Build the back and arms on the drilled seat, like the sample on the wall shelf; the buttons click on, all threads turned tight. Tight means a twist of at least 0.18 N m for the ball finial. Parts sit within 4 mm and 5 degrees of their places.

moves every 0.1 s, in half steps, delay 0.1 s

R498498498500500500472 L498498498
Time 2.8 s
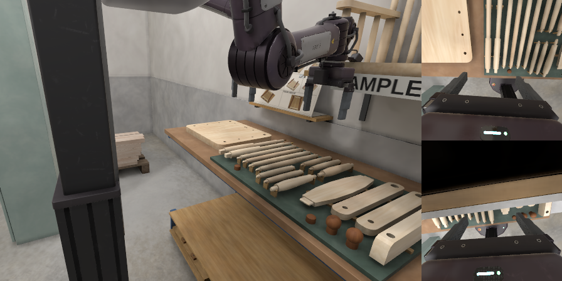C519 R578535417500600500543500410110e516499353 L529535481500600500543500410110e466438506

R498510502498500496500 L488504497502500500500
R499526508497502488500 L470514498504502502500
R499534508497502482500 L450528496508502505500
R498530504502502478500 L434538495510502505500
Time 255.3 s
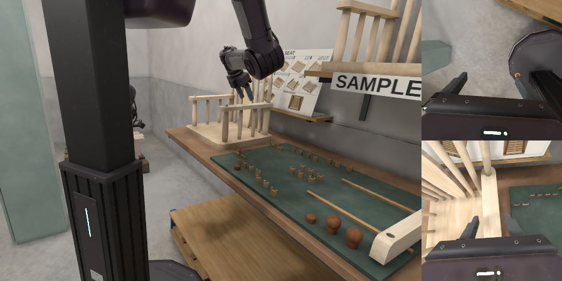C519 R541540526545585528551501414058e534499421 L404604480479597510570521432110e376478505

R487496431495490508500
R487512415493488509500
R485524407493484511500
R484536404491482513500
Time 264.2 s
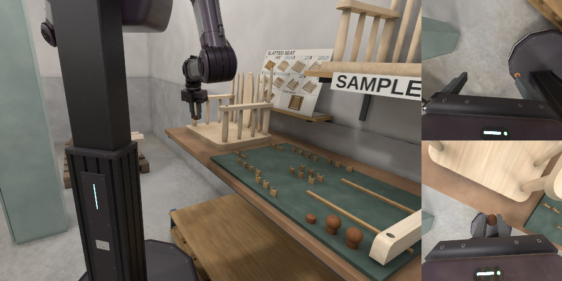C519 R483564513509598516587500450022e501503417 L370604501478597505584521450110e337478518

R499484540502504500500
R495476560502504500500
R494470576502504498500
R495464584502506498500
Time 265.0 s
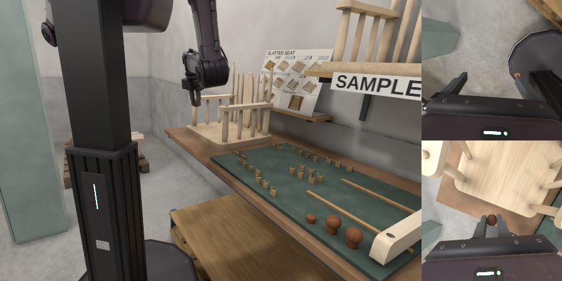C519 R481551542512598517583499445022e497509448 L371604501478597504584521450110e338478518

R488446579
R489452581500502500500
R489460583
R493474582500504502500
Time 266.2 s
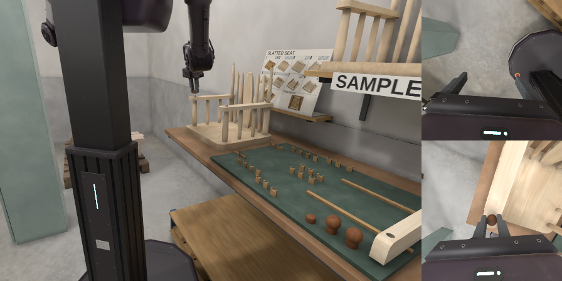C519 R478543580511598514580500440022e487499483 L370604501478597504584521450110e337478518

hold
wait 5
R502498496
hold
R502498496
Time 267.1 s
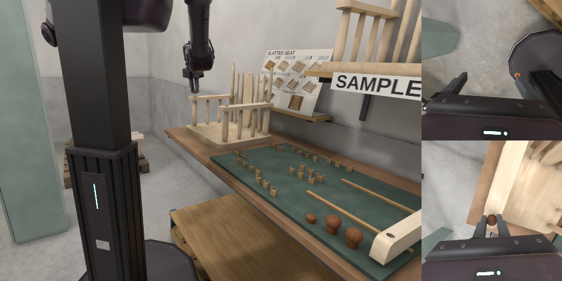C519 R478543580511598514580500440022e487499483 L370604501478597504584521450110e337478518

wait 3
R502504498
R502508498
R500510498
R500510498502500502500
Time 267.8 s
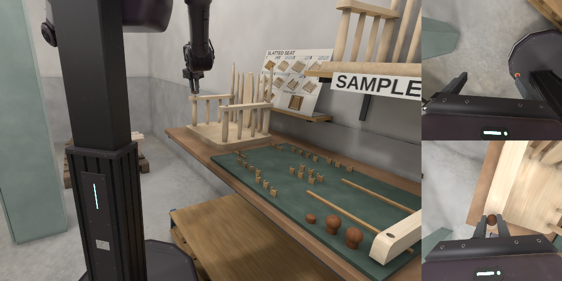C519 R478545580511598514580500440022e487499483 L370604501478597504584521450110e337478518

R500510496
R502510496
R502510498
R502510498
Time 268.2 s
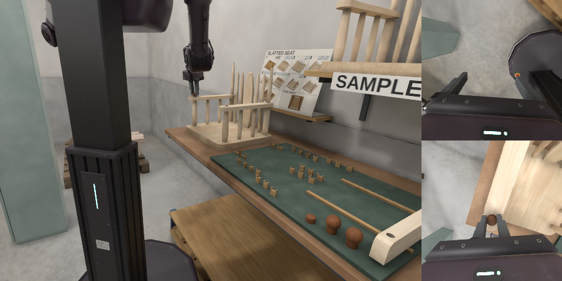C519 R478547580510598514580501440022e486499483 L370604501478597504584521450110e337478518

R500510496
R502514496
R502518496
hold
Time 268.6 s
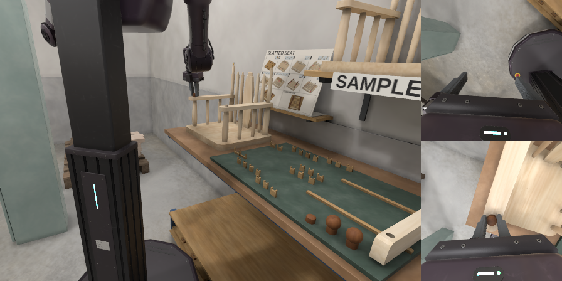C519 R478548581510598515580501440022e486499483 L370604501478597505584521450110e338478518

hold
R502500500500500500500
hold
hold
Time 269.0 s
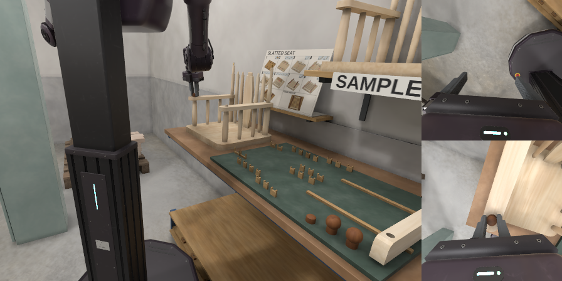C519 R478548581510598515580501441022e486499483 L370604501478597504584521450110e338478518

hold
hold
hold
hold
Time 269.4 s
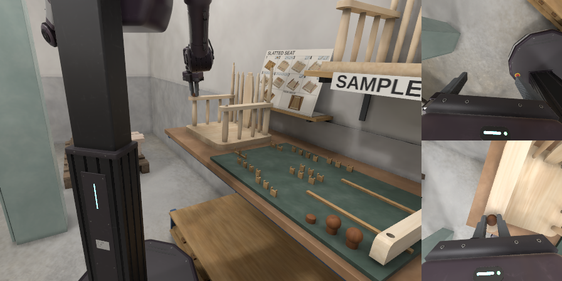C519 R478548581510598515580501441022e486499483 L370604501478597505584521450110e337478518

hold
R502498498
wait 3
R500500496500500500516
hold
hold
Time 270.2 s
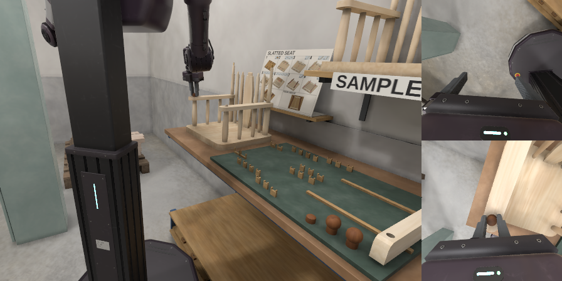C519 R478548581510598515580501441022e486499483 L370604501478597504584521450110e337478518

hold
R502498498
hold
R502496496
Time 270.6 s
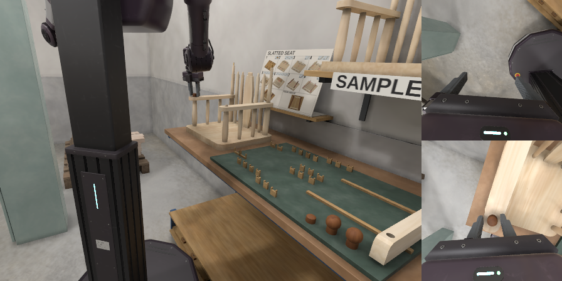C519 R478548581510598515580501441038e486499483 L370604501478597504584521450110e337478518

R502492494
R503488492
R502482494498500502500
R504478498496500504500
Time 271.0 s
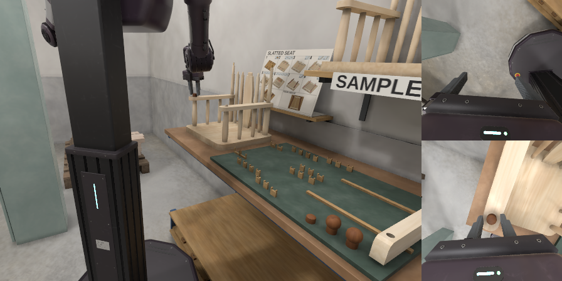C519 R478546580510598514580501440038e486499483 L370604501478597504584521450110e337478518

R504478502492500505500
R506486502487500507500
R504488500489500507500
R502490498494500506500
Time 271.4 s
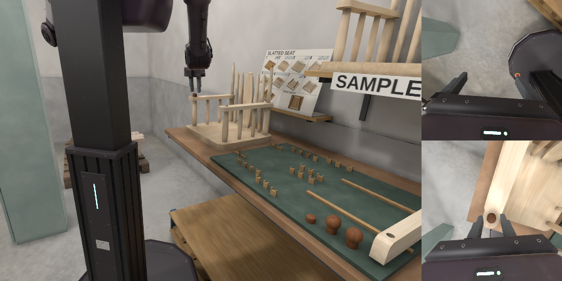C519 R478542581505600507580500440038e484496487 L370604501478597504584521450110e337478518

hold
hold
hold
hold
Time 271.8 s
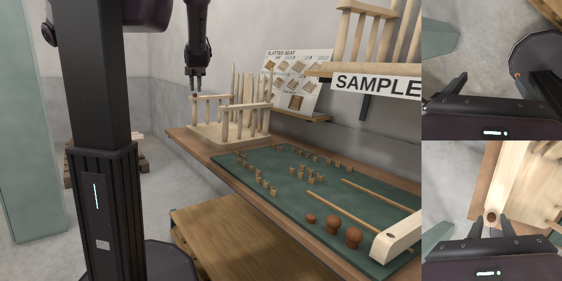C519 R479542581504600506580500440038e484496487 L370604501478597504584521450110e337478518

R502500498500500500462
hold
hold
hold
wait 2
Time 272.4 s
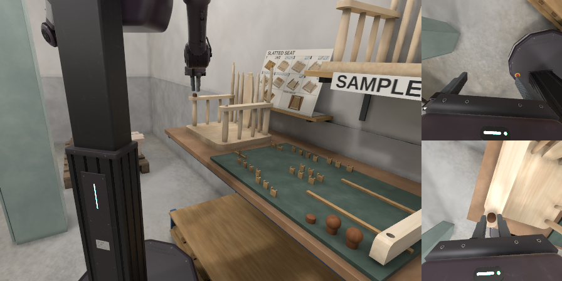C519 R479542581504600506580500441009e484496488 L370604501478597504584521450110e337478518

hold
hold
R502500496
R502506498
R502512498
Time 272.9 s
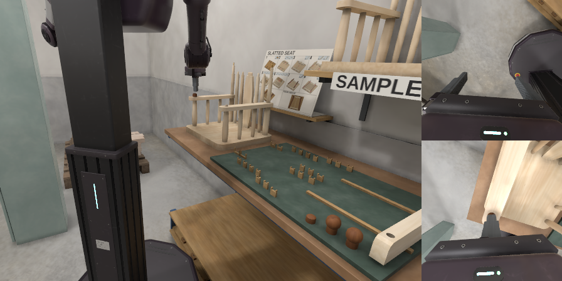C519 R479542581504600506580500441000e484496488 L370604501478597504584521450110e337478518

R500514498
R500514498498500500500
R500516496
R502520496
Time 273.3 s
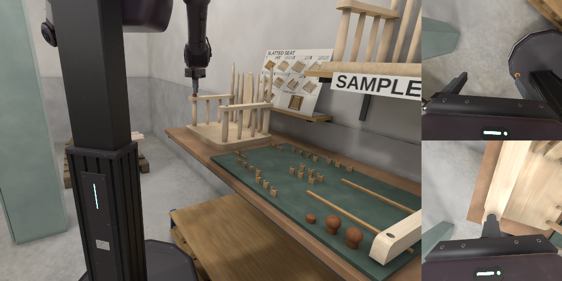C519 R478544582504600506580500441000e484495488 L370604501478597505584521450110e337478518

hold
R504520496
hold
hold
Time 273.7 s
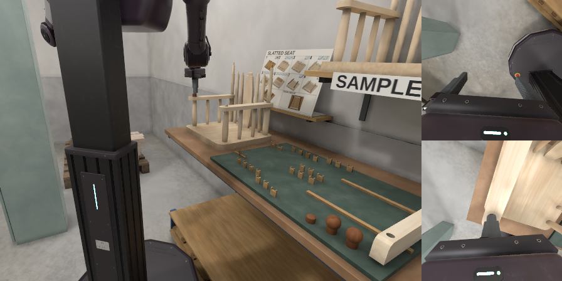C519 R478544582504600506580500441000e484495489 L370604501478597505584521450110e338478518

R505526492
R505530490500500498500
R505530490
hold
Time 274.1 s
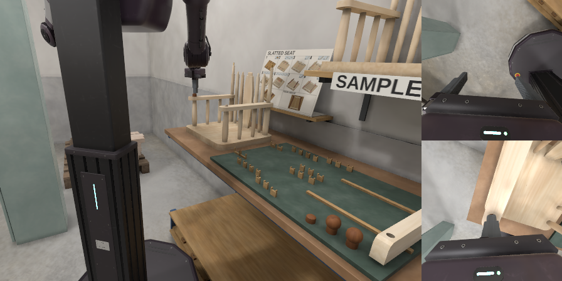C519 R478544582504600507581501441000e484495488 L370604501478597505584521450110e338478518

hold
hold
R503510490496500500538
R503490488
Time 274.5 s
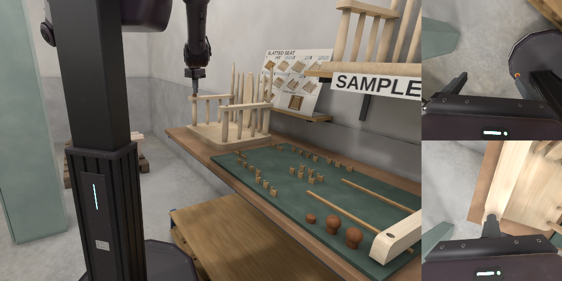C519 R478544582504600506581500441000e484495488 L370604501478597505584521450110e338478518

R503468488500500498500
R501452482
R503462468504498498500
R505482458506496496500
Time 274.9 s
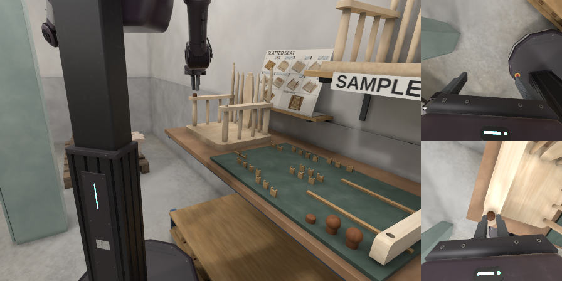C519 R479538579505600506581499441033e485498485 L371604501478597504584521450110e337478518

R512506445506494494500
R518522431508494495500
R518532419510492495500
R519534411513490493500
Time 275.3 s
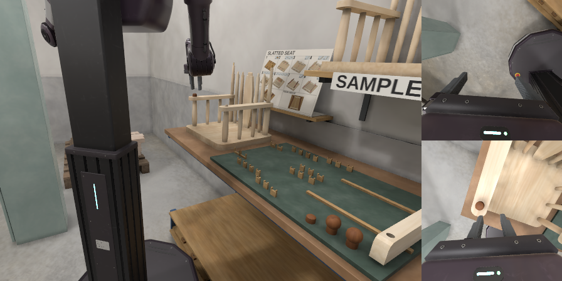C519 R481540566509599512583500444038e490506468 L370604501478597504584521450110e337478518

R519534407511492493500
R519534407508494495500
R521536407506494498500
R523536408504494498500
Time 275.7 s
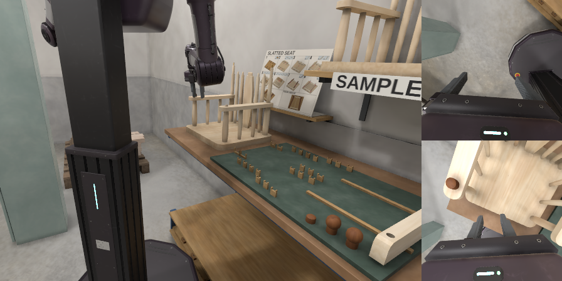C519 R485547546512597521586500450038e497509444 L370604501478597504584521450110e337478518

R523536408504496500500
R523538408
R525538408498498502500
R527536408498498502500
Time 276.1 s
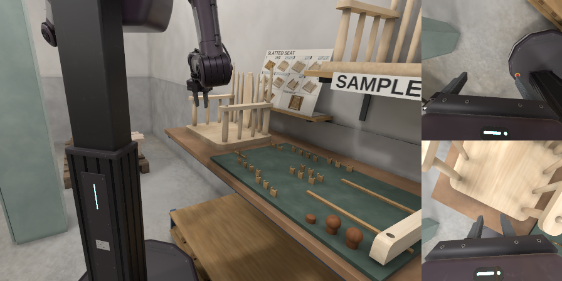C519 R490556526511597523588502452038e498505421 L371604501478597504584521450110e337478518

R535536411500498500500
R545536417504498498500
R556534426508500495500e480456420
R568532433513500493500e494452429
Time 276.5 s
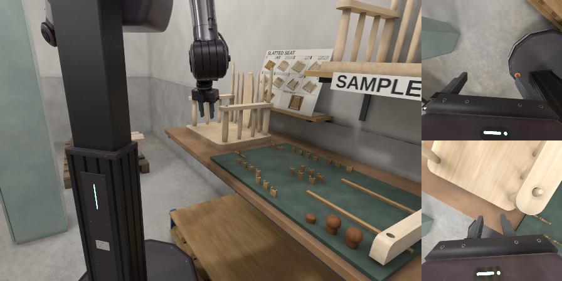C519 R498564507511596525589502454038e493497402 L371604501478597504584521450110e338478518

R579530442517498489500e503450436
R582528448521500488500
R581520460523500486500
R577516468521500486500
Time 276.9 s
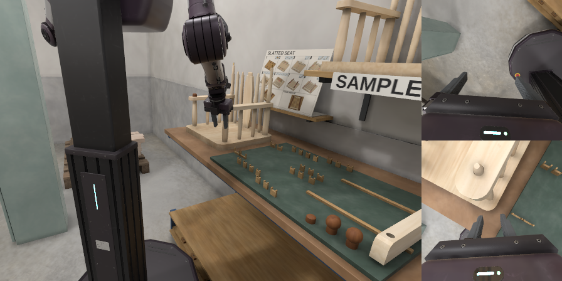C519 R515570495518591538589501454038e494486390 L371604501478597505584522450110e338478518

R560512479517500487500
R539508487513500491500
R521502494
R506498498502500498500
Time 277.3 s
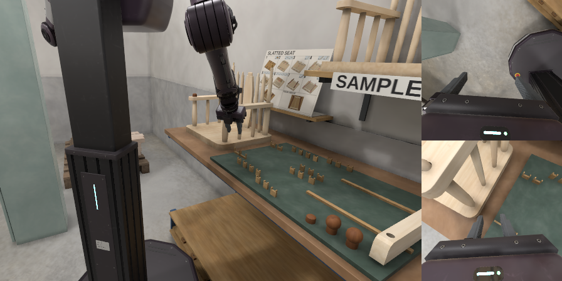C519 R526572491525584548589499455038e495483387 L371604501478597504584522450110e338478518

hold
R498500498
B499500500
B495496496
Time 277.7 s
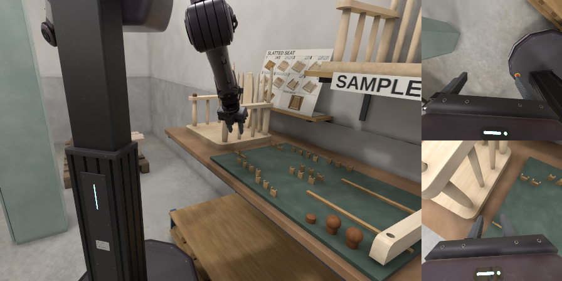C519 R527572491525584548589499455038e495483387 L371604501478597504584522450110e338478518

B486489490
B475481484
B465474478
B457468473
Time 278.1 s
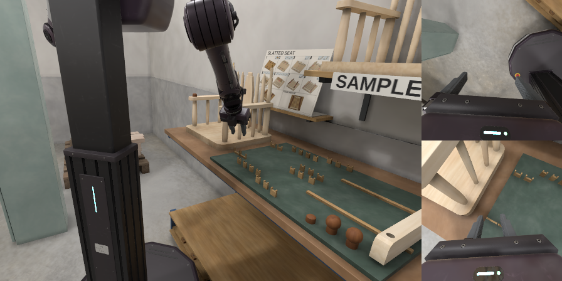C519 R532572480527584547587499451038e497483373 L376605495478597505582521447110e346478511

B452465469
B449464468
B449464468
B452465469
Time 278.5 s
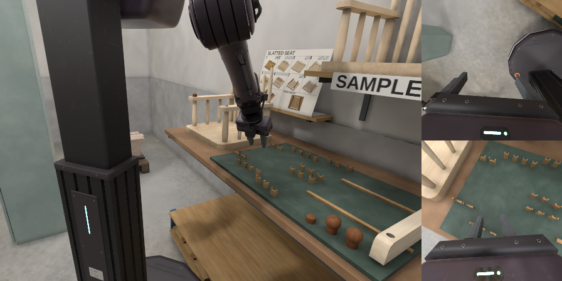C519 R545572444531584545582499443038e500483341 L392604473478597507577522440110e363478493

B457469471
B463474476
B471479482
B481486488
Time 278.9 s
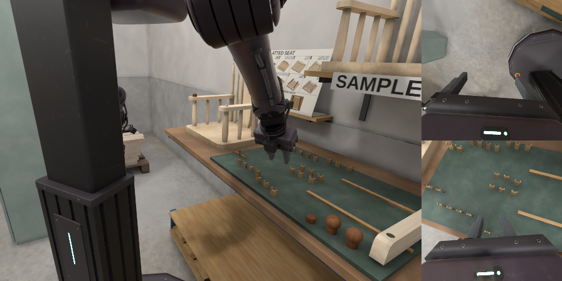C519 R554572413535584542578499437038e500483317 L403604455479597509572522434110e375478478

B492493494
hold
hold
hold
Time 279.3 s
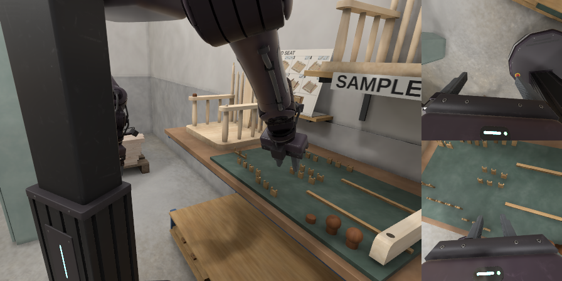C519 R555572407536584541577499436038e500483314 L405604452479597510571522433110e377478476

hold
hold
hold
hold
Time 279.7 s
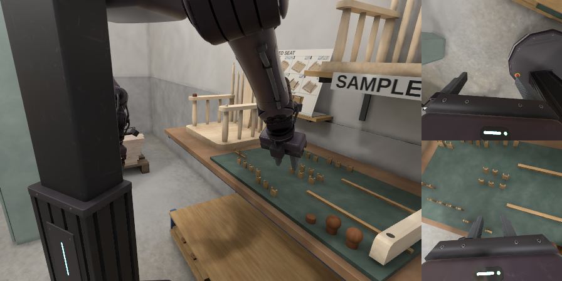C519 R555572408536584541576499436038e500483314 L405604452479597509571521433110e377478476

hold
hold
R501506482496500504500
R507512460491498507500
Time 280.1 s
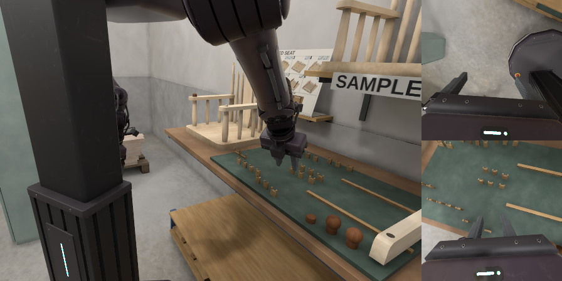C519 R555572408535584541576499436038e501483313 L405604452479597509571521432110e377478476

R511520439485496513500
R514526425481496517500
R517530417478496518500
R517532413476496518500
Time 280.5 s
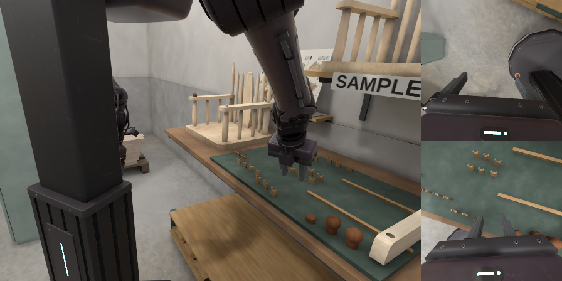C519 R558577394525592531578499438038e506480311 L405604452479597509571522433110e377478476

R514528419478496518500
R512522431481496515500
R508516446485498511500
R507512464491498507500
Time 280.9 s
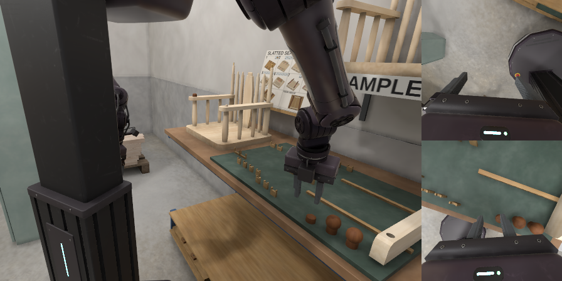C519 R561583377513598517580499440038e512479311 L405604452479597509571522433110e377478476

R503506482496498504500
hold
hold
hold
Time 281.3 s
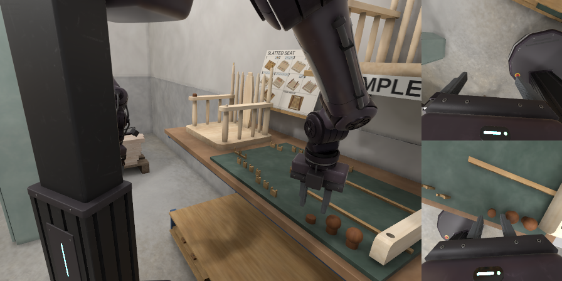C519 R561585374510598514580500441038e513479311 L405604452479597509571522433110e377478476

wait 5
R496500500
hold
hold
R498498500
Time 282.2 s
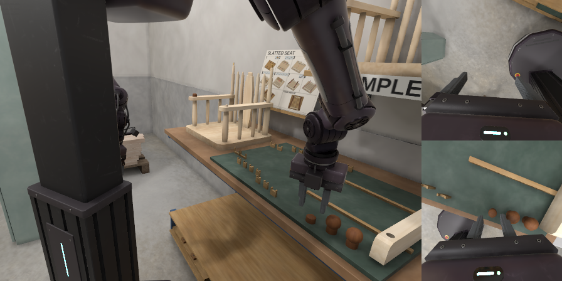C519 R561585374511598514580500441038e513479311 L405604452479597509571522433110e377478476

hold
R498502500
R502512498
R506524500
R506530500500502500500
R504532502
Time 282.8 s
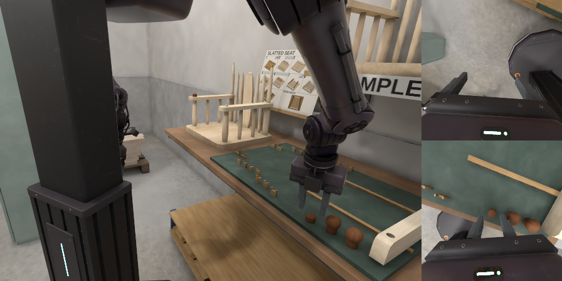C519 R562588374510598514580500441038e514481313 L405604452479597509571522433110e377478476

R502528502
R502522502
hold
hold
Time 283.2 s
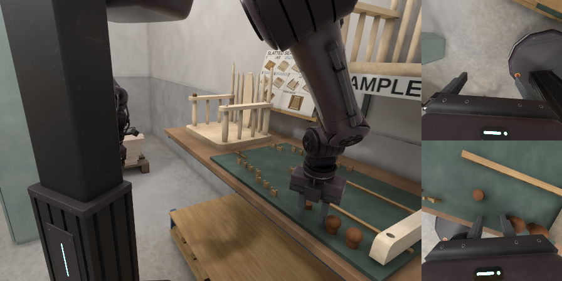C519 R563594375510599514580500440038e515484315 L405604452479597509571522433110e377478476

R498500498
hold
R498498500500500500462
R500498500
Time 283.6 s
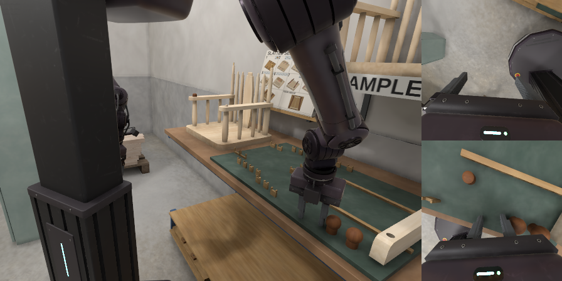C519 R563594375510598514580500440038e515484315 L405604452479597509571522433110e377478476

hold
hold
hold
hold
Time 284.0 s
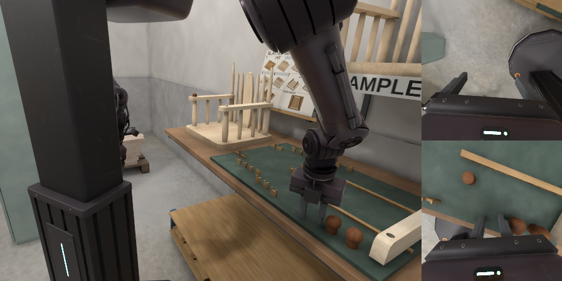C519 R563594375510599514580500440015e515484315 L405604452479597509571522433110e377478476

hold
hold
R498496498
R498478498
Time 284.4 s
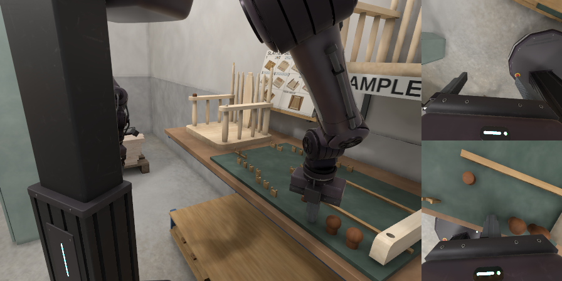C519 R563594375510599514580500440000e515483315 L405604452479597509571522433110e377478476

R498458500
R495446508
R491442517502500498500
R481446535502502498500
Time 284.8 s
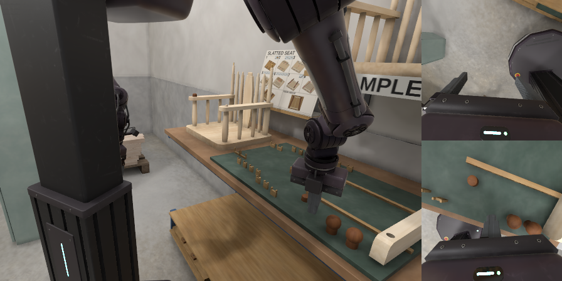C519 R562585376511598514580500440000e513480312 L405604452479597509571522433110e377478476

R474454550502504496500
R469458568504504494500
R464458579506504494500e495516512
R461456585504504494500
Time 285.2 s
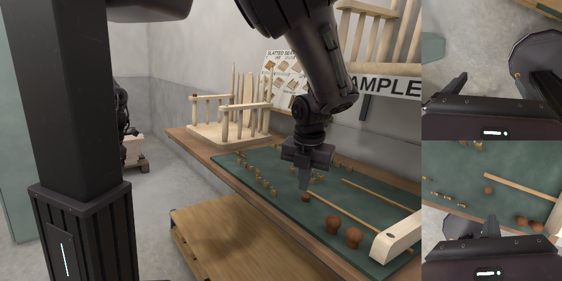C519 R556575389514598516578499438000e511482313 L405604452479597509571522433110e377478476

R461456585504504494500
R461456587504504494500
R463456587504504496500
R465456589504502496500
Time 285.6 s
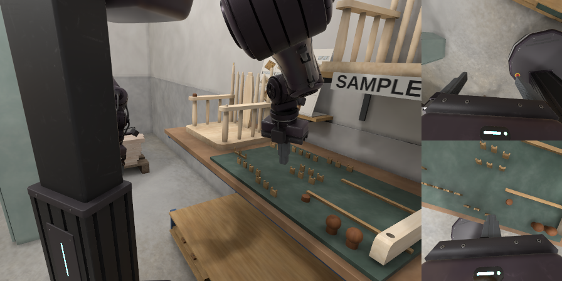C519 R548565408519596519576498435000e510489320 L405604452479597509571522433110e377478476

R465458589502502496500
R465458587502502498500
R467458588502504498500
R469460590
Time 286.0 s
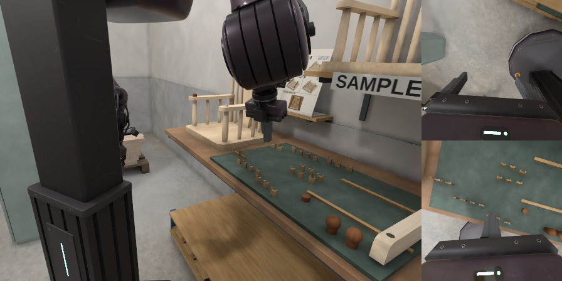C519 R541556428521596520575497434000e512499333 L405604452479597509571522433110e377478476

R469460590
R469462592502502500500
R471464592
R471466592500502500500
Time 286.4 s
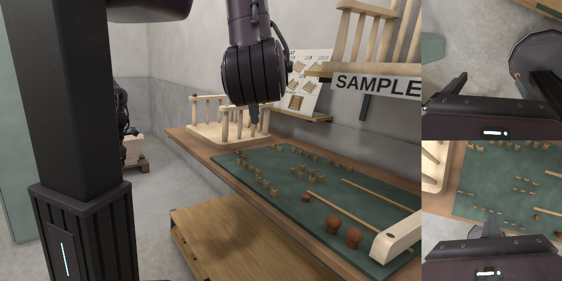C519 R534548449522595520574497432000e514507353 L405604452479597509571521433110e377478476

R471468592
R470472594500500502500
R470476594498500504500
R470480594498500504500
